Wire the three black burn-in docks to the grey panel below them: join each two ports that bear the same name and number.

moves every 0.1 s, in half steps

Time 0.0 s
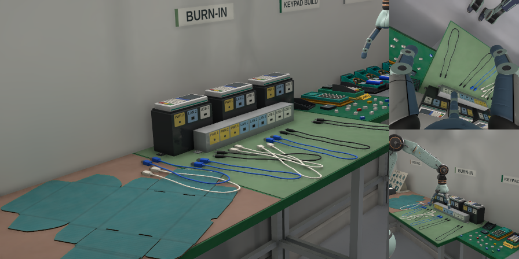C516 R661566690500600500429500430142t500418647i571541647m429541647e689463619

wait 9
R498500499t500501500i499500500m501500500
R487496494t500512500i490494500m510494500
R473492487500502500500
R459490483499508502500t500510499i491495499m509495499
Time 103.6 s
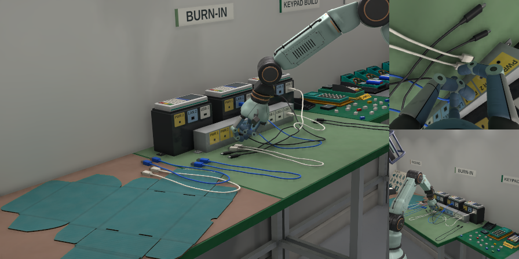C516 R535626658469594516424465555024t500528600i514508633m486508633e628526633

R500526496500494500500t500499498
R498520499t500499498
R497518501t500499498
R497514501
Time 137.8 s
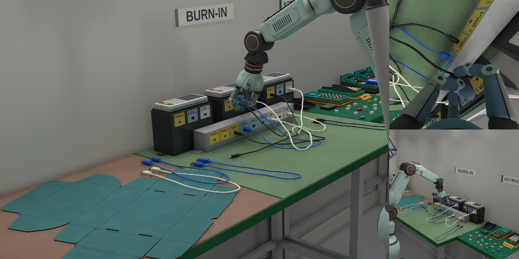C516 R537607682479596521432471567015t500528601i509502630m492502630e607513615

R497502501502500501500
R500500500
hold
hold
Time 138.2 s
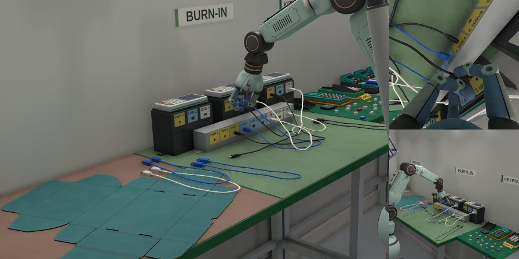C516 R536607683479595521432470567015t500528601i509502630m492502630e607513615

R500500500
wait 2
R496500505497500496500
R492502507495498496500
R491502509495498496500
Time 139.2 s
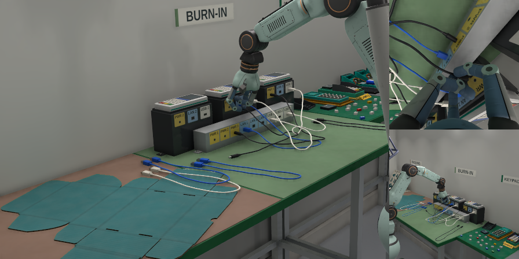C516 R535607684482597517430475567015t500528601i509502630m492502630e604516618

hold
hold
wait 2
R494492493501500498500
R490486489
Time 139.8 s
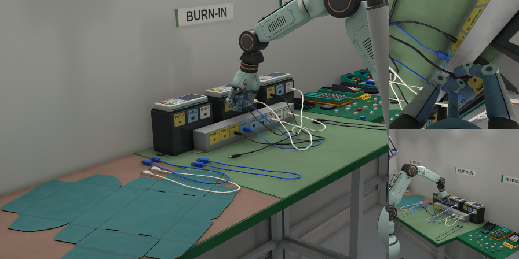C516 R535607684482597517430475567015t500528601i509502630m492502630e604516617

R489488495501500498500
R491494505
R491500509
R494502508
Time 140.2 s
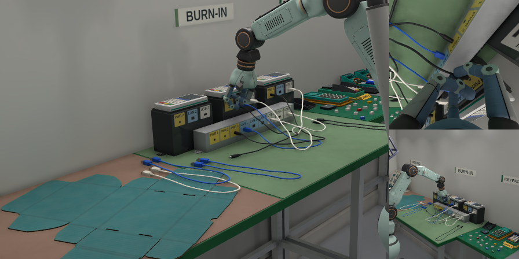C516 R532605684483597518430476567015t500528601i509502630m492502630e603516618

R495500506
hold
R497500501
hold
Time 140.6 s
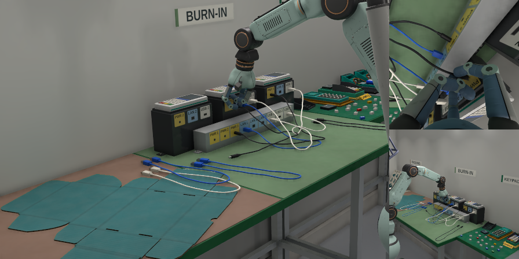C516 R532605685483597518430476567015t500528601i509502630m492502630e602517618

hold
hold
R497500505
R493500510
R490502511500502500500
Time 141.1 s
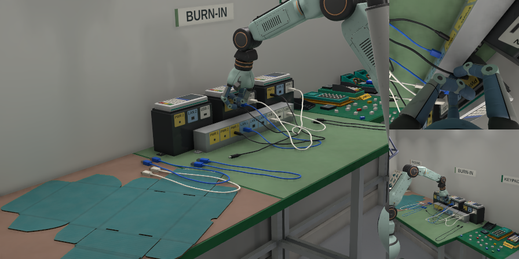C516 R531605686483597518430476567015t500528601i509502629m492501629e601518619

R490502511501502503500
R488502512503502504500
R487502514501504503500
R483502516501504503500
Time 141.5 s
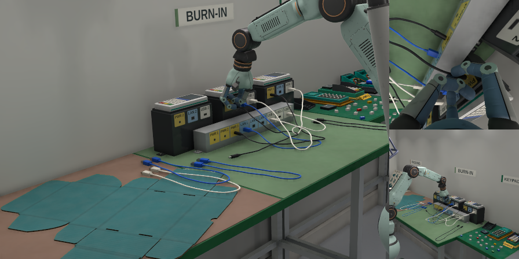C516 R529605687482597519432474568016t500528601i509497627m492496627e601519620

R482500518503504504500
Rt500499498
Ri495505500
R490504513t500500499m505505500
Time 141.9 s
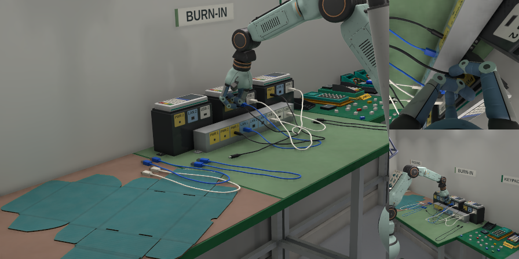C516 R529605688481596520433472569018t500527599i510493625m492493625e600519620

Rt500500501
hold
R488504512501500503500t500500502
R486504516505500504500
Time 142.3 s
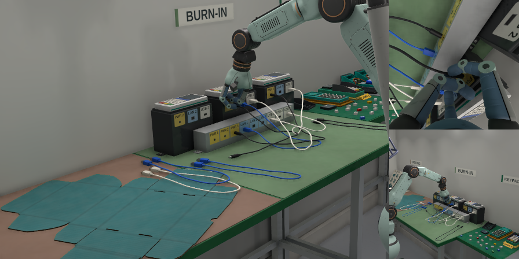C516 R528605688480596521433471568020t500528601i509491624m492491624e600519620

R485504517507500508500
R483506516507500508500
R488508512506500505500t500499498
R492502507506500505500t500499498i494502498m506502498
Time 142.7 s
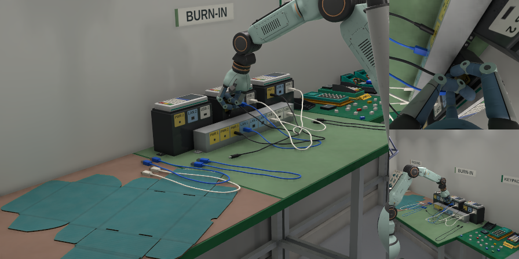C516 R526606691475593526435464567016t500528599i509496627m492495627e601519620

Rt500499499
Ri494503498m506503498
Rt500500501
Rt500500502i495503498
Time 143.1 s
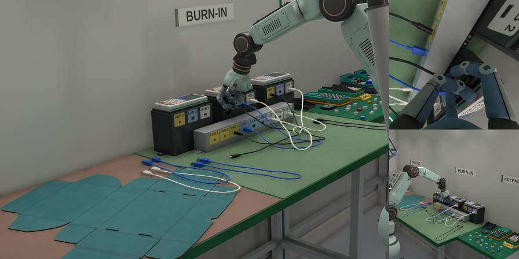C516 R526606691474593527436463567015t500528598i508496627m492494626e601518620

R498502504
R505502498
R513504491
R521504483t500499499
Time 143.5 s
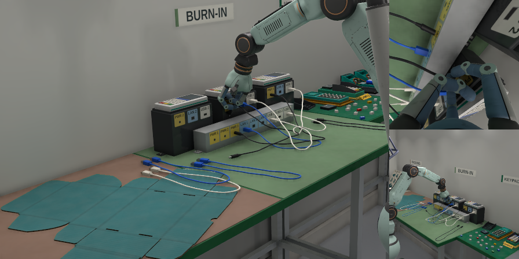C516 R527607690474593527435463566013t500528599i508498627m493497627e602517619

R527504480i496502498
R524502483t500499500m504502499
R518502486i496502499
R510500494t500500501i497502499m502502499
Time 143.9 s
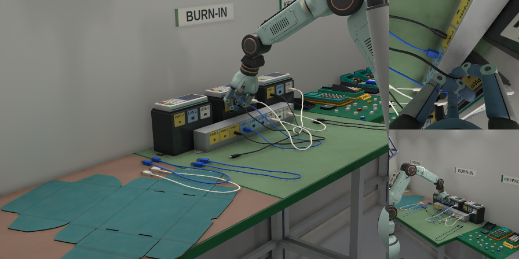C516 R532607687474593527435463566011t500527598i507500628m495499627e605514616

Rt500501501i497501499m502502499
Rt500501502
hold
hold
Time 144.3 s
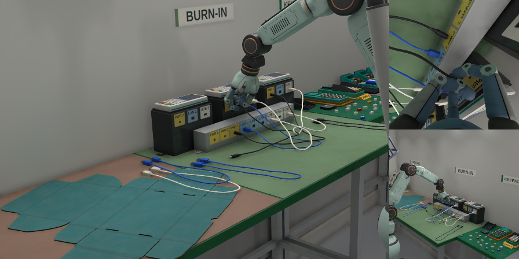C516 R532607687474593527435463566011t500528601i507501628m494500627e606514616

Rt500499498
hold
hold
hold
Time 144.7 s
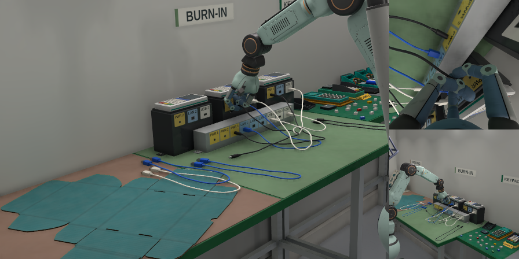C516 R532607687474593527435463566011t500527598i507501628m494500627e606514616

hold
Rt500500501
R503504499
R504512495t500501502
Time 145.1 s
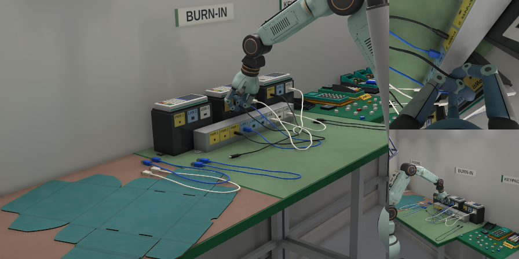C516 R532608686474593527435463566011t500527599i507501628m494500627e606514616

R506518492t500501502
R506520492t500501501
R504520495t500499498
R502520496
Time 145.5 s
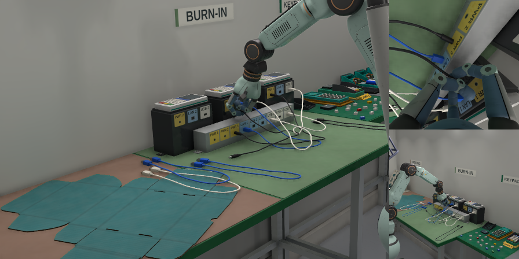C516 R534612685474593527435463566011t500527599i507501628m494500627e605514616

R502516496
R502512496
R501510498
hold
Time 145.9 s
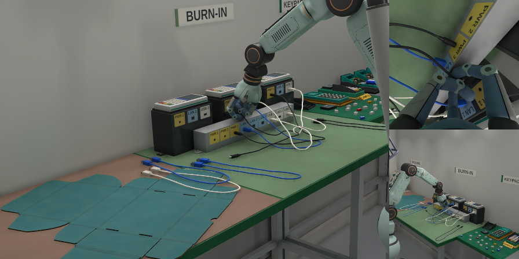C516 R534615684474593527435463566011t500527599i507501628m494500627e605515616

R500502500t500501501
Rt500501502
Rt500501502
hold
Rt500499498
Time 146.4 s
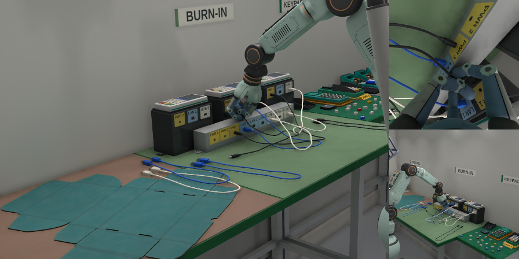C516 R534615684474593527435463566011t500528601i507501628m494500627e605515616

Rt500477522i507507505m492508505
R500498500t500460531
Rt500462528i507506504m493507505
R500498500t500475513
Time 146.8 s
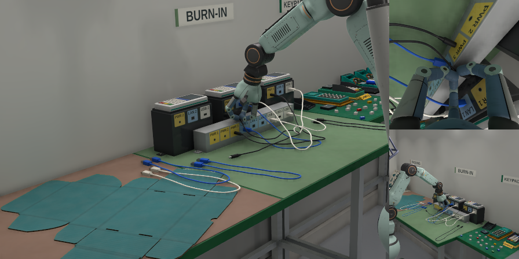C516 R534614684474593527435463566008t500494629i513507633m487507632e605515616

R499488502i501501500
R499470502498500499500
R500460509496500498500
R499460517497500496500
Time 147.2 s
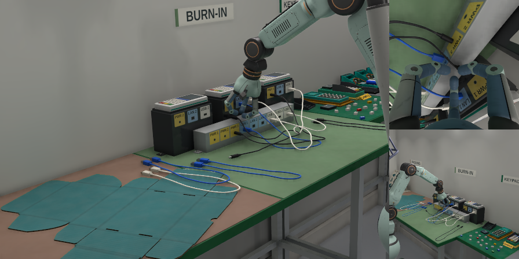C516 R534609685475593526435464567017t500484633i514508633m486508633e606514616

R498468519497498496500
R498478514t500501500
R498490510
hold
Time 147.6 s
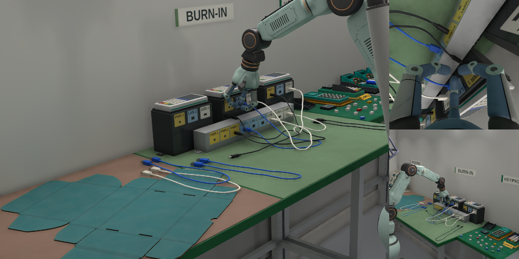C516 R533604688476594524434466567016t500484633i514508633m486508633e606515617

hold
R500498500
hold
Rt500505505
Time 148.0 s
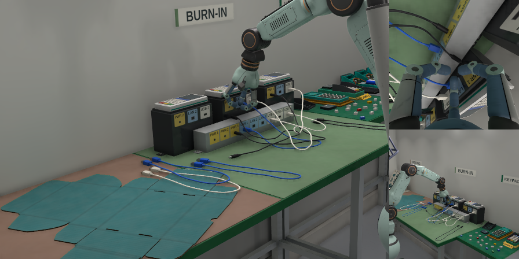C516 R533604688476594524434466567016t500484633i514508633m486508633e606515617

Rt500509501
Rt500514493
Rt500514493
Rt500513492
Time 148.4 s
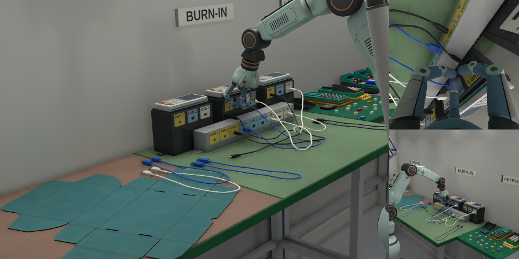C516 R533604689476594524434466567007t500498630i514508633m486508633e606515617

Rt500512491
Rt500512490
Rt500511490
Rt500510489
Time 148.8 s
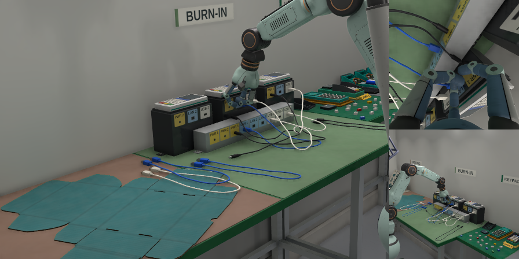C516 R533604688476594524434466567015t500514619i514508633m486508633e606515617

Rt500510488
Rt500509488
Rt500508489
hold
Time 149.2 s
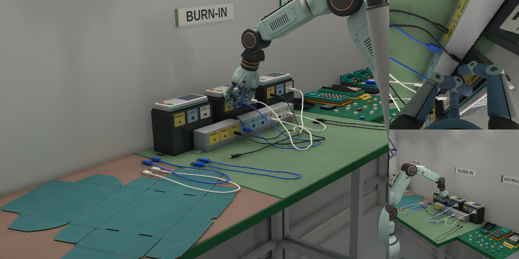C516 R533604689476594524434466567023t500526604i514508633m486508633e606515617

R499506497500504500500t500502496
R499512493500510500500
R497520488500514500500
R495524482500518500500t500500501
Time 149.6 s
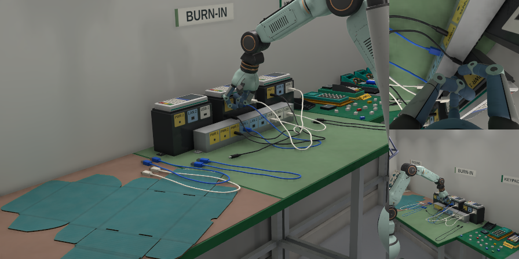C516 R533606687478594526438466571024t500528600i514508633m486508633e605515616

R495526482500518500500
R497524488499518502500
R497522492499514502500t500500498
R499518497500508500500
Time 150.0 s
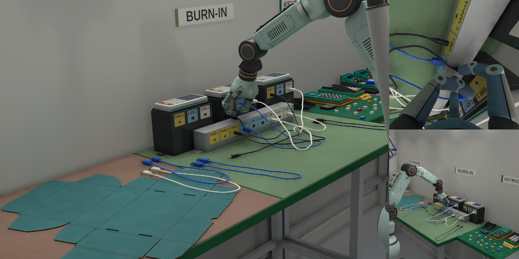C516 R532612684480594528448466578024t500528601i514508633m486508633e603516616

R497516501t500499498
R498514504
R499510502
R499506502t500500501
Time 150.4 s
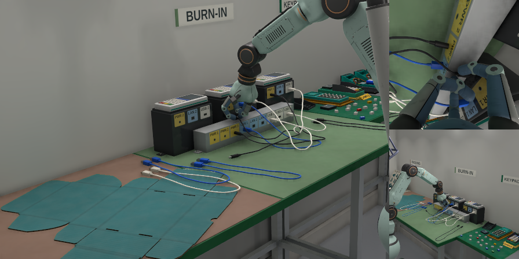C516 R532614685481594528449466579023t500527598i514508633m486508633e602517617

Rt500501501
hold
Rt500501502
Rt500500501
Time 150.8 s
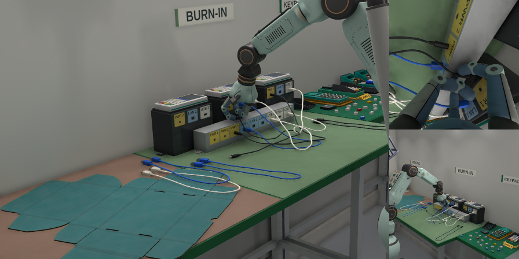C516 R532615685481594528449466579024t500528601i514508633m486508633e602517617

Rt500499498
Rt500499498i495497501m505497501
Rt500500498i492495494m508495494
Ri492495494m508495494
Ri492495493m508495493
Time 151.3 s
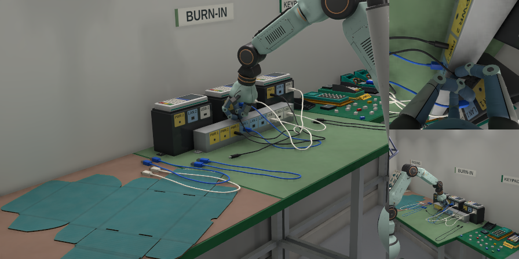C516 R532615685481594528449466579016t500527598i509504630m491504630e602517617

Rt500500501i492497493m509497493
Ri491498493
Rt500500502m509499494
Rt500501502
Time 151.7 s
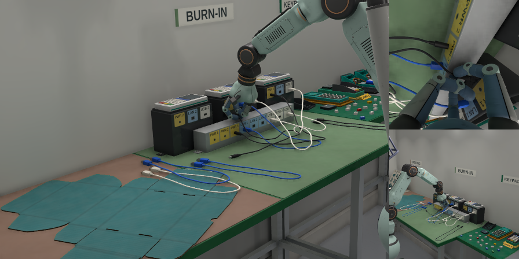C516 R532615685481594528449466579014t500527599i509502629m492502629e602517617

Rm508500495
Rt500500498i493500496
hold
hold
